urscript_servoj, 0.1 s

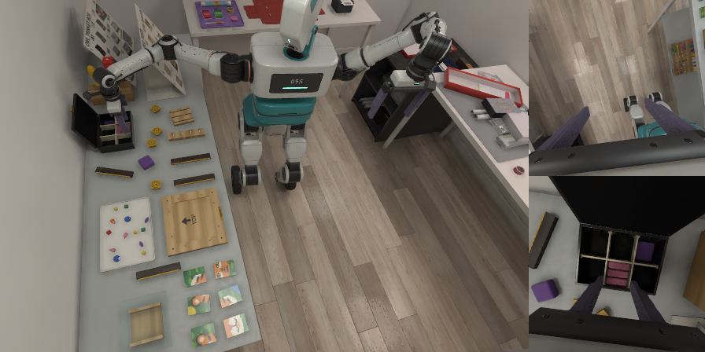R joints 102 131 -96 83 -98 92 36, 58 -723 65, 0 0 -100, -99 -12 0, 63. L joints -18 140 48 88 139 -106 35, 379 275 425, 0 0 -100, 0 -100 0, 128. Torso joints 310. Base. Camera 1001 -331 1121, -50 16 -85, 14 98 10
servoj([1.7723, 2.2810, -1.6716, 1.4568, -1.7085, 1.6037, 0.6259]) # right
rq_move(130) # right
servoj([-0.3120, 2.4468, 0.8452, 1.5370, 2.4207, -1.8516, 0.6109]) # left
rq_move(0) # left
set_torso([0.310])
set_base([0.000, 0.000, 0.0000])

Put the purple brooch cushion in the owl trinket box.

servoj([1.7659, 2.2529, -1.6271, 1.5374, -1.6981, 1.6585, 0.6581]) # right
servoj([-0.3126, 2.4510, 0.8467, 1.5274, 2.4226, -1.8573, 0.6076]) # left
set_torso([0.308])
set_base([0.000, 0.000, 0.0001])
